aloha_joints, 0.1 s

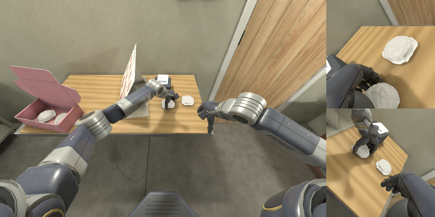R joints 65 72 -82 125 53 -80 46, 435 -190 913, 0 0 -100, 98 18 0, 96, tips 15 -11 123, 21 105 124, 4 105 126, -13 106 121, -27 100 104. L joints 3 66 -70 47 55 -50 12, 654 -46 787, -3 -6 -100, -86 50 0, 68, tips 15 -7 124, 21 -89 126, 4 -91 125, -13 -87 122, -27 -87 109. Torso joints 508. Base. Head 0 49. Camera 112 -1 1367, 66 0 -75, 0 -100 0
[0.056, 1.146, -1.213, 0.819, 0.961, -0.873, 0.217, 0.71, 0.015, -0.007, 0.124, 0.021, -0.089, 0.126, 0.004, -0.091, 0.125, -0.013, -0.087, 0.122, -0.027, -0.087, 0.109, 1.128, 1.265, -1.440, 2.177, 0.916, -1.396, 0.801, 1.00, 0.015, -0.011, 0.123, 0.021, 0.105, 0.124, 0.004, 0.105, 0.126, -0.013, 0.106, 0.121, -0.027, 0.100, 0.104, 0.508, 0.000, 0.000, 0.000, -0.001, 0.852]

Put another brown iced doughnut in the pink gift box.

[0.063, 1.172, -1.201, 0.844, 0.965, -0.913, 0.227, 0.68, 0.015, -0.009, 0.124, 0.021, -0.090, 0.126, 0.004, -0.089, 0.125, -0.012, -0.085, 0.122, -0.028, -0.087, 0.109, 1.062, 1.264, -1.420, 2.062, 0.928, -1.356, 0.749, 1.00, 0.015, -0.011, 0.124, 0.021, 0.104, 0.125, 0.004, 0.105, 0.126, -0.013, 0.106, 0.121, -0.028, 0.103, 0.103, 0.508, 0.000, 0.000, 0.000, 0.000, 0.852]
